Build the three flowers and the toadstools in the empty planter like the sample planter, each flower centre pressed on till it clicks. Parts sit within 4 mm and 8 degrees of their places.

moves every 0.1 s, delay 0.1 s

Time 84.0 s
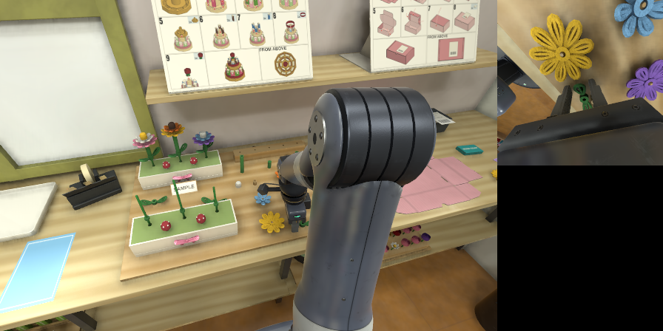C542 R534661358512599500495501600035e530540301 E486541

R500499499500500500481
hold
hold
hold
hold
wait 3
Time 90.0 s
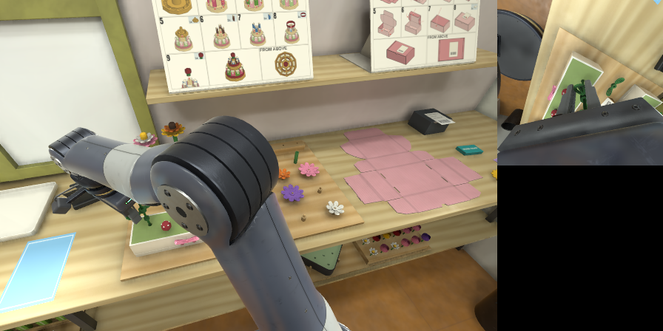C541 R427631340506599511414499551021e493545292 E486541

R500511500
R501505500
hold
R501499500
hold
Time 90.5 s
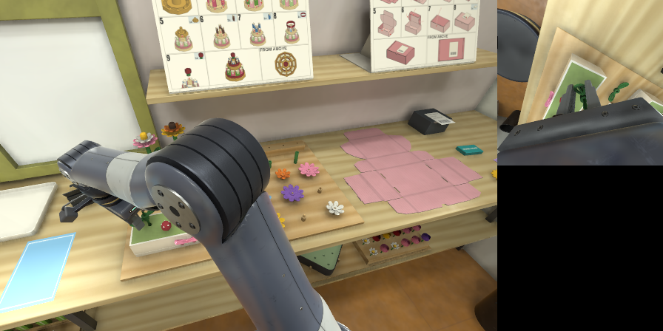C541 R427637340506599511414499551021e491546293 E486541

R501499500500500500510
hold
hold
hold
hold
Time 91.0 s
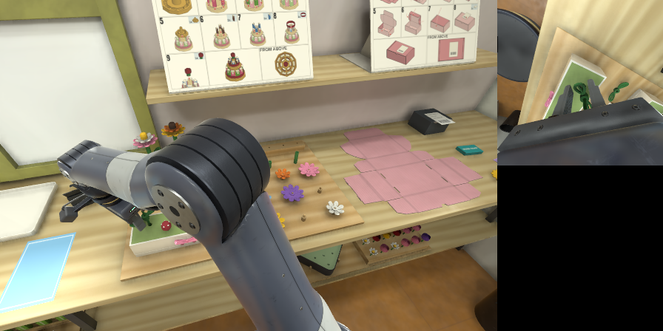C541 R427637340506599511414499551031e491546293 E486541

hold
R500490499
R499479497
R499466496
R500458496
R501460500499501500500
